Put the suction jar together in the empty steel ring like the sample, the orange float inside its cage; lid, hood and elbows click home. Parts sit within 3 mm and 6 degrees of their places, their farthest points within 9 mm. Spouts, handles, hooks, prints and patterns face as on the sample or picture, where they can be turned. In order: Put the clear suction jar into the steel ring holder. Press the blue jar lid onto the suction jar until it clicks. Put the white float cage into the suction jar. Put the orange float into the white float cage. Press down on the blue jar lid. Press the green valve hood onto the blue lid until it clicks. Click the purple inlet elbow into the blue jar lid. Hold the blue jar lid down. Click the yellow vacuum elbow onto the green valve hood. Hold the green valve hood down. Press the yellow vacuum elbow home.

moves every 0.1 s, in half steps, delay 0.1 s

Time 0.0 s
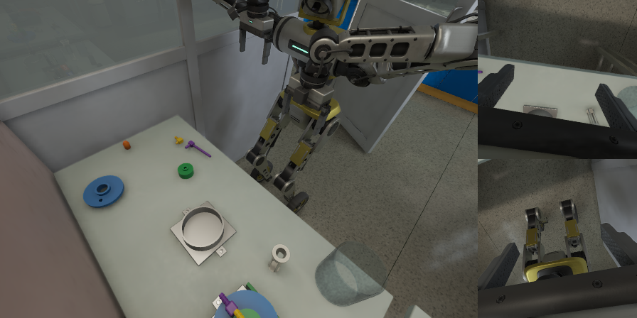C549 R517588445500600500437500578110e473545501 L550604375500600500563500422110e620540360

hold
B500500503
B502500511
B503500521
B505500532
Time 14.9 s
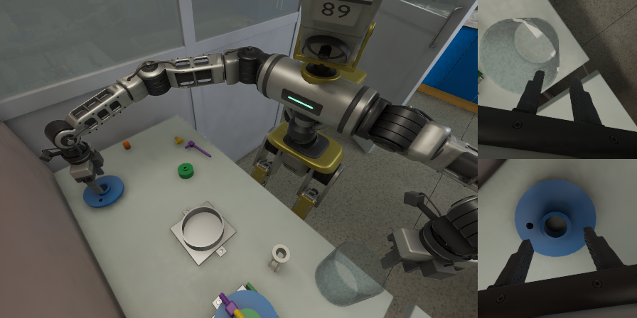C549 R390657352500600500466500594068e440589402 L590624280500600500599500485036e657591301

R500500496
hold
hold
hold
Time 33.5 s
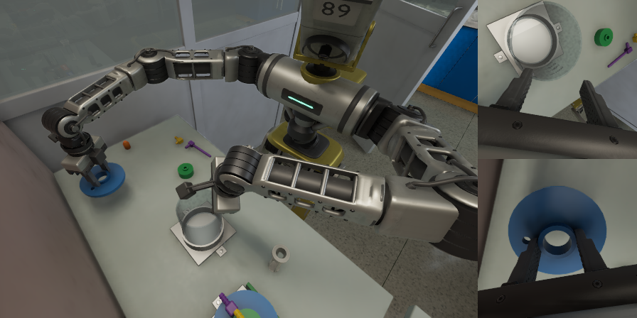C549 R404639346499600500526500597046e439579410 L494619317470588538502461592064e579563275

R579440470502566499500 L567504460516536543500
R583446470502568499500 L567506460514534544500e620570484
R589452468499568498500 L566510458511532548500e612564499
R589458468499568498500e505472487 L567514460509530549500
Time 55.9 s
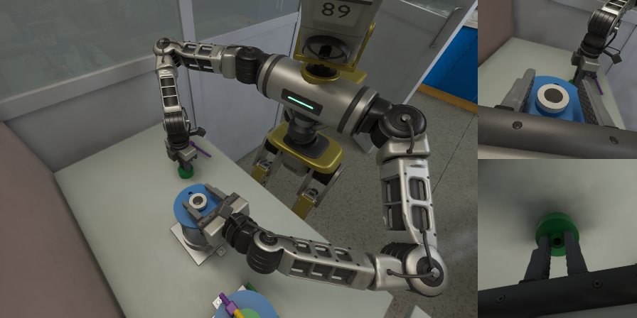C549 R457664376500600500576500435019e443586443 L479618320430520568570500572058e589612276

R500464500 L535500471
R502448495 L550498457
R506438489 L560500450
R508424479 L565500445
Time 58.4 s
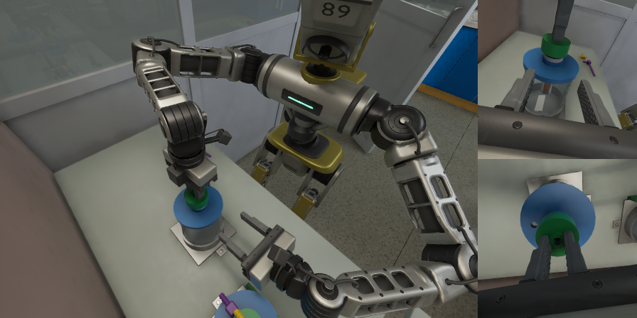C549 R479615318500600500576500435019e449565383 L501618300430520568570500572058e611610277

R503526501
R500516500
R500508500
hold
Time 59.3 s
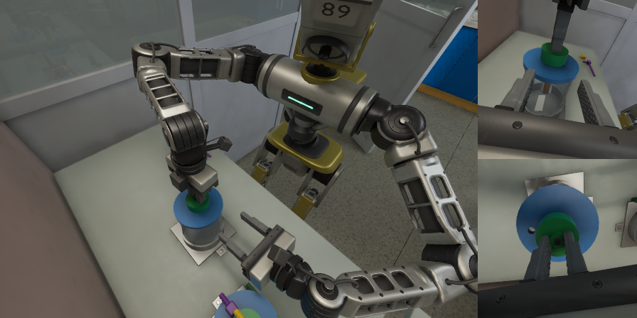C549 R480621318500600500576500435019e448567383 L501618300430520568570500572058e611610277

R500524500
R501536502
R501542502
R501544502
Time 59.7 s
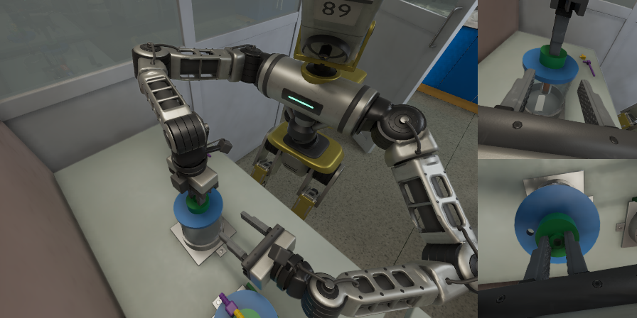C549 R480622318499600499576500435019e448568383 L501617300430520568570500572058e611610277

R501542502
R501522502
R501504502
R501498502
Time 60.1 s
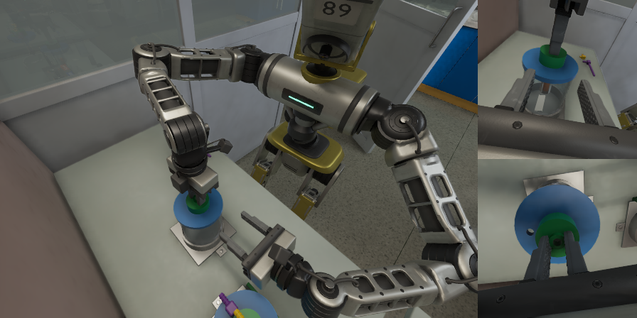C549 R480622318499600500576500435019e448568383 L501618300430520568570500572058e611610277

hold
hold
hold
R500498500500500500540
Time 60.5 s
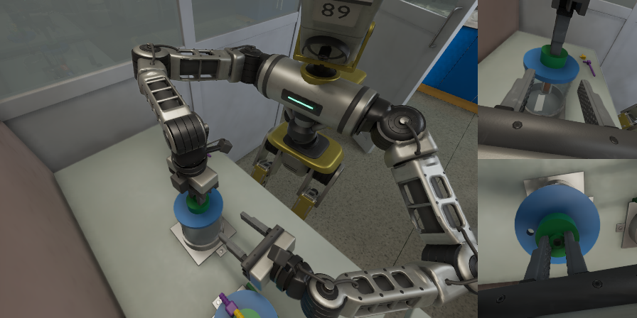C549 R480622318500600500576500435019e448568383 L501618300430520568570500572058e611610277

R500498500500500500540
R500500500500500500523
R500500500
R500498500
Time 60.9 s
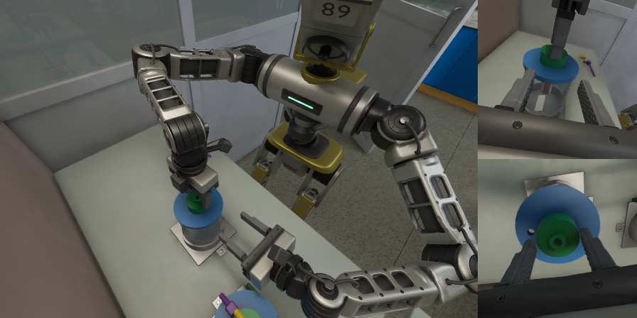C549 R480621318500600500576500435060e448568383 L501618300430520568570500572058e611610277

R500482500
R497466504500496500500
R490466522500482500500
R480482547500464500500
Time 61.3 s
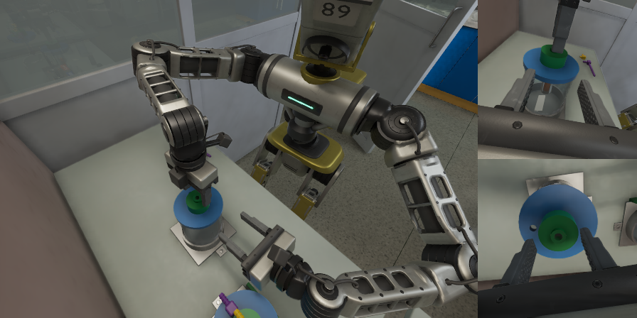C549 R479616320500600500579500439060e448566385 L501618300430520568570500572058e611610277

R469508570500446500500
R461530587500436500500
R460542594502432499500
R462544595502432499500
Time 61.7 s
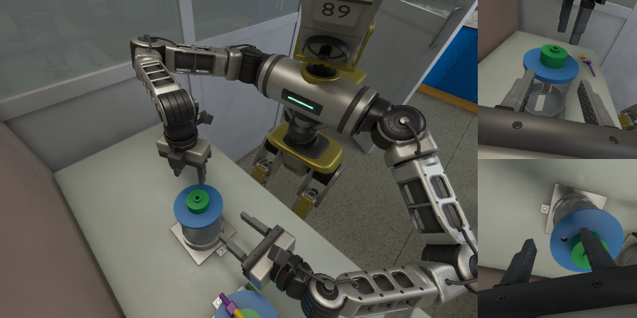C549 R471621337500600499598500479060e441571403 L501618300430520568570500572058e611610277

R466546593500432500500e486524602
R467546595500430500500
R469546594501430502500
R471546595503430501500
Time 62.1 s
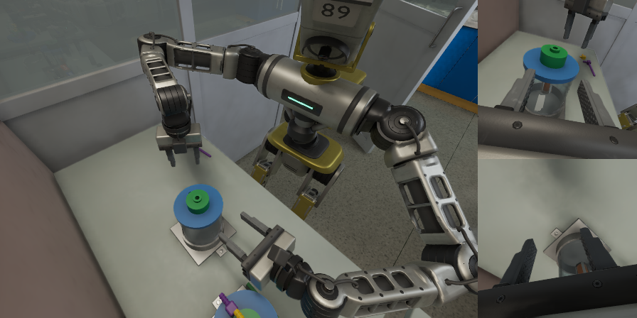C549 R464630357500600499596500529060e439577425 L501618300430520568570500572058e611610277

R474546596502430499500
R475546598502432499500
R478546599500438500500
R479544598500446500500
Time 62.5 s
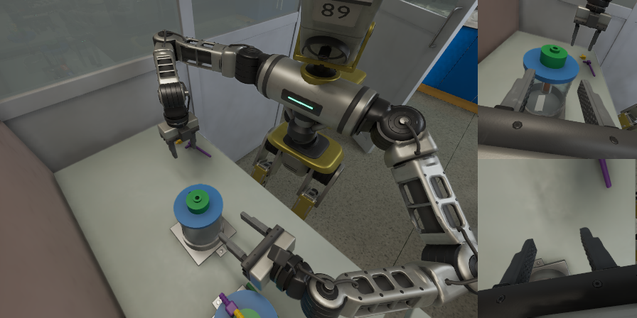C549 R459640378501600500570500571060e446582449 L501618300430520568570500572058e611610277

R482544599500468500500
R485544600
R488548596
R488552592
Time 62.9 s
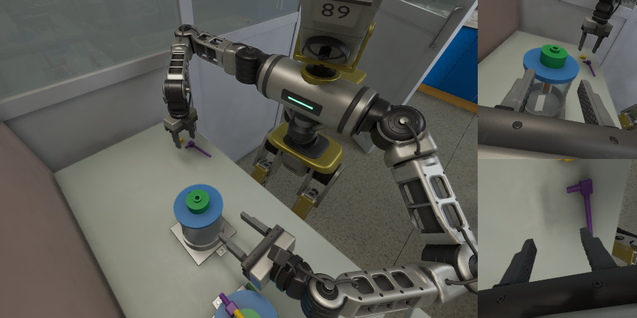C549 R456650399501600499560500580060e461583471 L501618300430520568570500572058e611610277

R490556573
R494552549e530496526
R496532524e513502509
hold
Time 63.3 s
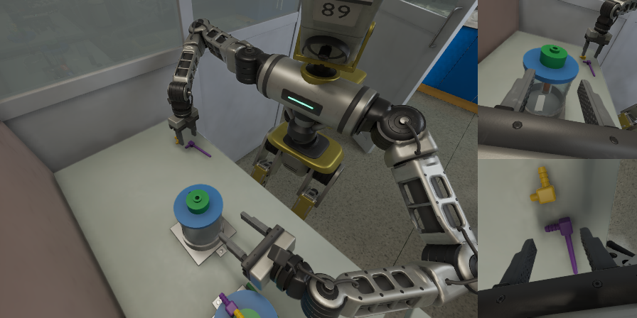C549 R455660411501600499560500580060e469582478 L501618300430520568570500572058e611610277

hold
R502500499
R502504499
R500526500
R500548500
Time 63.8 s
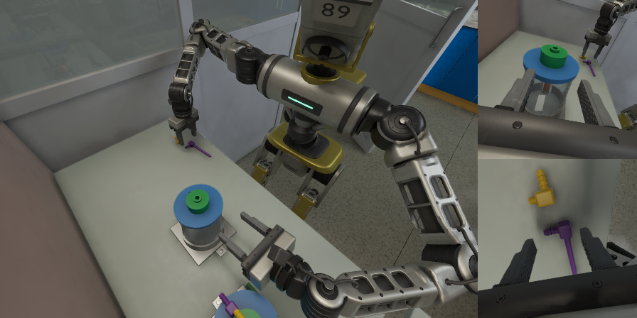C549 R455661411501600500560500580060e468582477 L501618300430520568570500572058e611610277

R500548500
R500532500
R500514500
hold
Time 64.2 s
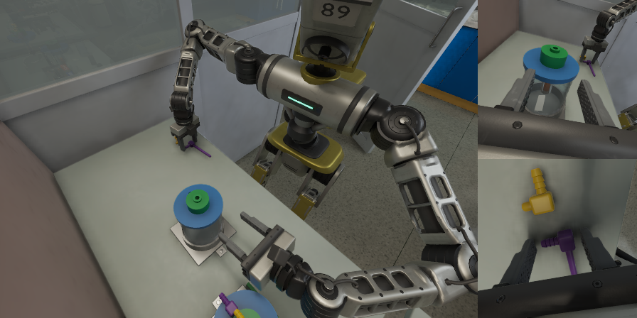C549 R455670411501600500560500580060e465582474 L501618300430520568570500572058e611610277

R500500500
hold
R500500500500500500460 L500500500498500501476
R500500500500500500460
R500500500500500500460 L500500500500500500500
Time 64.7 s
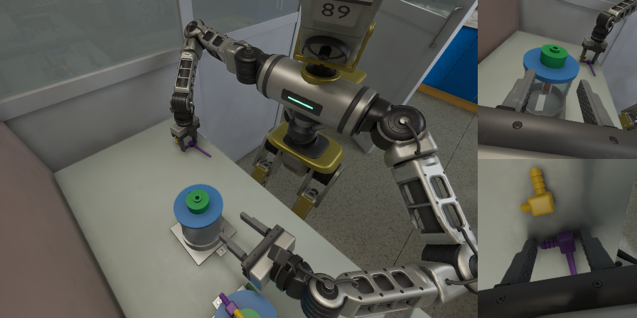C549 R455670411501600500560500580041e465582474 L501618300430520568570501572034e611610277

R500500500500500500490
R500496500500500500490 L498500501497500499500
R500482500500500500490 L493494510486496502500
R501466497500502500500 L488484521472490506500
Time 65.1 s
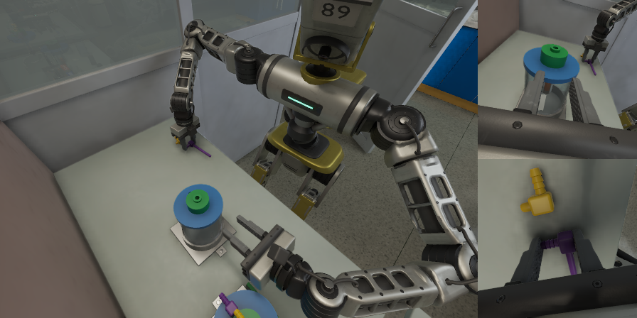C549 R455668411501600500560500580041e466582475 L500617301429523567569504572034e611609276

R504454489499514494500 L484476527460488508500e512458488
R507446477498528486500 L481472531451486509500e501444484
R514440458496542478500 L478470534449488508500
R519436441497550475500 L479468536448488507500
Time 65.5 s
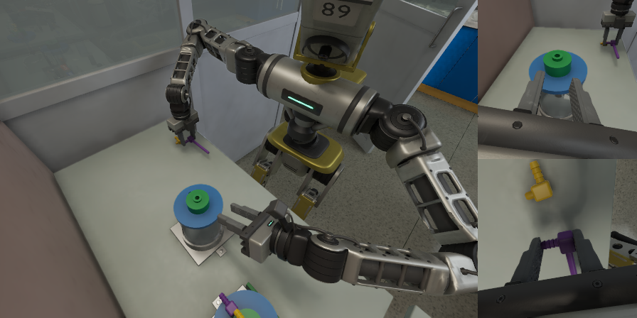C549 R456657406510599497574495567041e466582475 L497612308422538549561533572034e611599273

R521436431500554471500 L481468535446490503500
R522438428504554470500 L481468535445492501500
R523438425505552469500 L480470533445494499500
R523438425508552470500 L481468531446494497500
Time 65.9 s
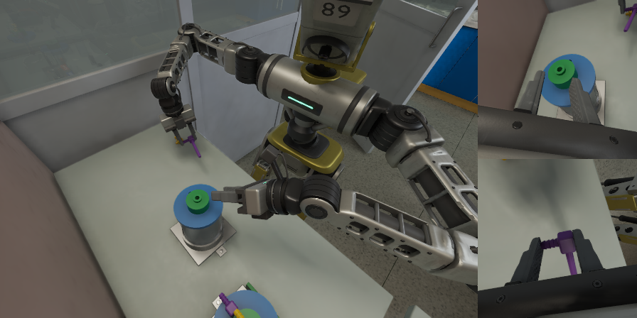C549 R461643391528595491591476534041e457583466 L493605316419552527557560556034e602586270

R523440425510552469500 L481468531446494494500
R523440425512552468500 L482466533446494492500
R521438426513550467500 L482466533446496488500
R521436426515548466500 L485466534447498485500
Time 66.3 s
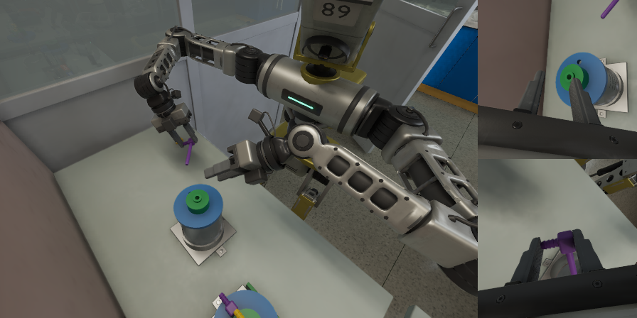C549 R465630375546588486588453496041e448582454 L489598323421562500559575530034e583572272

R521438426519546465500 L485466534448500482500
R521438426522546466500 L485466534449500480500
R521436426523544465500e478474439 L486466535450500477500e420408570
R521436426525542464500e481470440 L486466535451500474500e429414579
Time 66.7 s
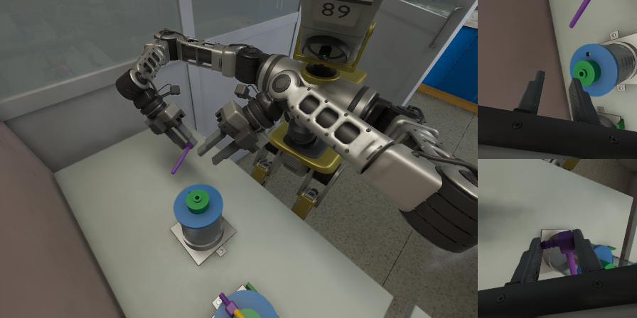C549 R470616359562576481566436461041e442579441 L486591330431568475570572501034e565553284

R521436426527540463500 L485466534452502474500e435426588
R521438426529538462500 L481470531456502472500
R519436427531536461500 L477486517463500473500
R517438428531534461500 L478500504470500479500
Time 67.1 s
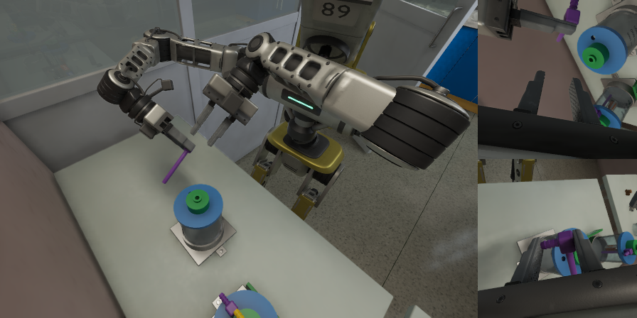C549 R474603343575562476533434432041e439575428 L482585336444568453582553480034e552541302

R516444435529528467500 L485504496483500488500
R514456449525520473500
R509476472515512484500
R503492492
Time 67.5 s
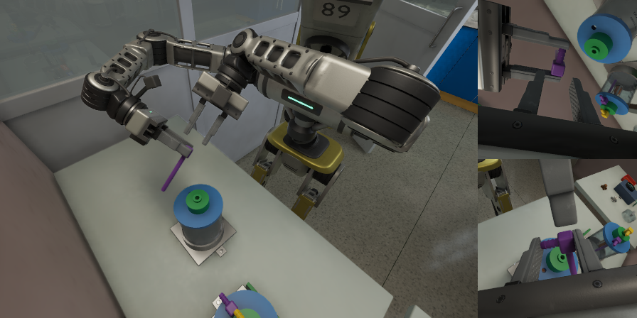C549 R477593332582551474509444418041e439572418 L480586335448568448585547476034e550540305

hold
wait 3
R500502500
hold
hold
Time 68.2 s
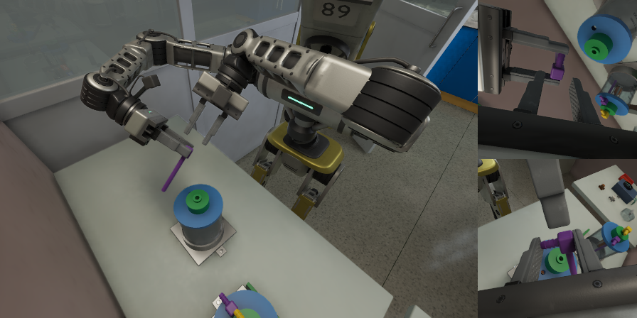C549 R477593332582551473508443418041e439573418 L480586336448568448585547476034e550540305

hold
L490514489
L480526481499500498500
L478530477
L481526482
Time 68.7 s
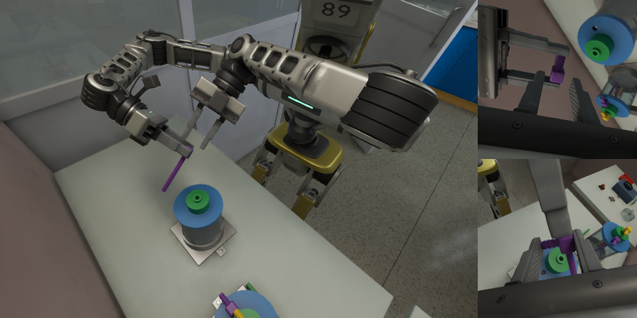C549 R477593332582551473508444418041e439573418 L477589333448568448585547476034e548543304

L486518484
L491512491
L496506495
hold
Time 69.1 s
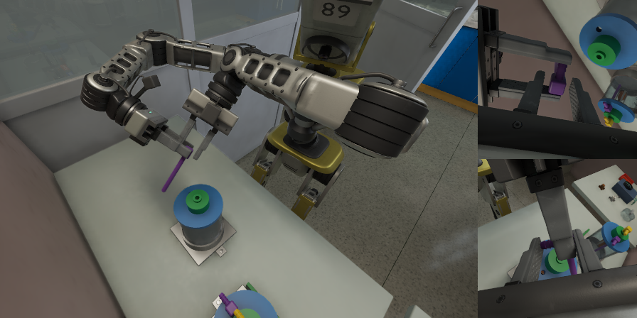C549 R477593332582551473508444418041e439573418 L475593330448568448585546476034e548544303

hold
L500500500
L500500500500500500466
hold
hold
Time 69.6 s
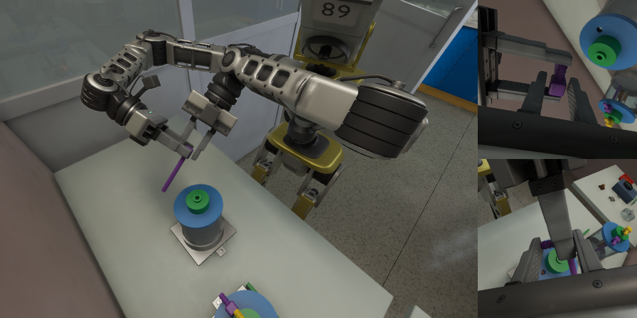C549 R477593332582551473508443418041e439573418 L474593330448568448585546476018e548544303

hold
hold
hold
R500500500500500500519
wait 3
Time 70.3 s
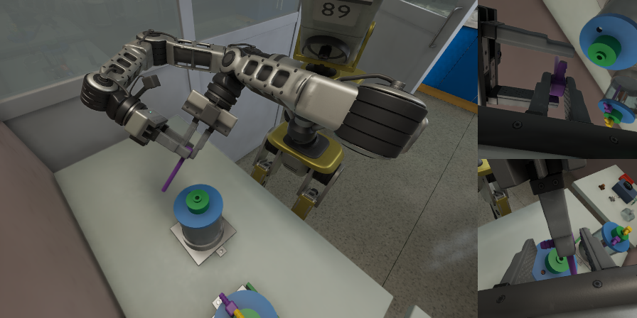C549 R477593332582551473508444418060e439573418 L474593330448568448585546476018e548544303

R489494505 L505504497
R467480511 L517510494
R453478522 L522514494506498499500
R453494537 L520514495519490498500
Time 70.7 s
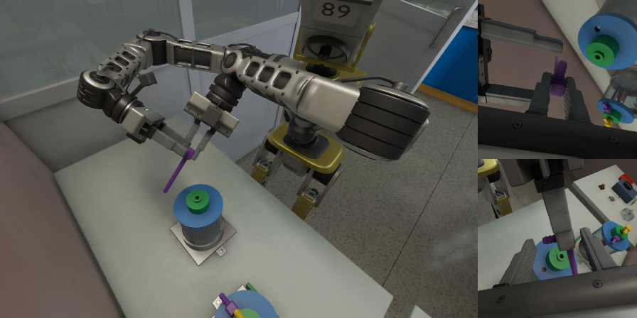C549 R472591334582551473508443418060e439572420 L477594329448568448585547476018e549545301

R458520557 L509510496529482495500
R465544576 L497506495536476492500
R472560586 L490502493540472490500
R477568588 L488500493539470489500
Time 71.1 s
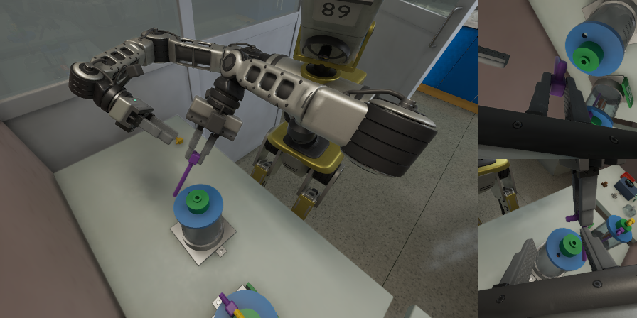C549 R464596347582551473508443418060e440577433 L478596328458581458589546500018e549549298

R479570587499498507500 L487500495537468489500
R477572588499494522500 L485502496534468488500
R475576589499490536500 L487502495533466487500
R475576589498486543500 L487502495533466485500
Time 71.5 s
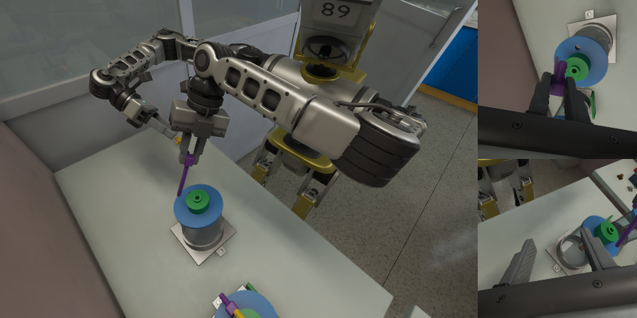C549 R459612366577559475516444419060e445581449 L475596327475593474589533532018e546553298

R473576590499484545500 L487502495532466483500
R471576589500484547500 L488506497528466480500
R471576589501482546500 L492510497525468482500
R471574589503482545500 L496512502521472484500
